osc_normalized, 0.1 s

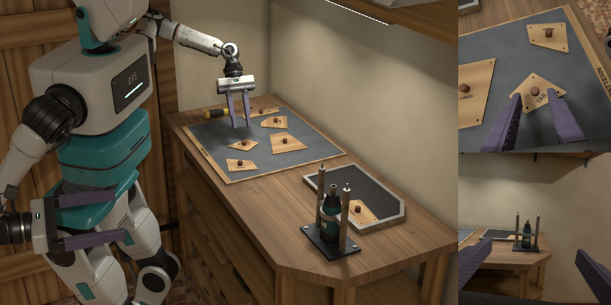R 264 -365 248, 81 58 -7, 58 -81 -6, 128. L 310 439 79, 28 -48 -83, -86 -51 1, 39. Camera 802 -1203 925, -27 83 -49, 95 30 -3

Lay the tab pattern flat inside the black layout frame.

[0.000, 0.000, 0.000, 0.000, 0.000, 0.000, -1.00, 0.006, -0.008, -0.013, 0.000, 0.000, 0.000, 0.38]
